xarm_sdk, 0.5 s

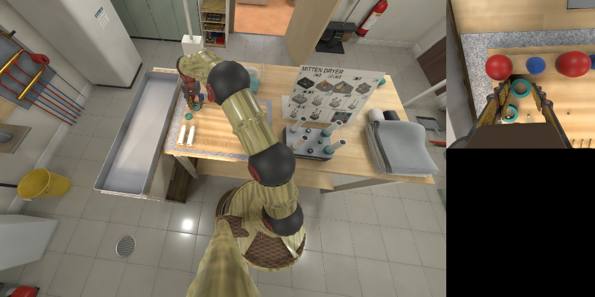R 637 407 32, 0 0 -100, -6 -100 0, 47. Base. Camera 37 201 796, 38 2 -92, 6 -100 0
arm.set_servo_cartesian([636.5, 406.9, 31.7, 179.8, 0.1, -3.2])
arm.set_gripper_position(304)
base.move(0.0, 0.0, 0.0)

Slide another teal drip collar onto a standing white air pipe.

arm.set_servo_cartesian([635.1, 400.4, 56.2, 179.8, 0.1, -3.2])
arm.set_gripper_position(244)
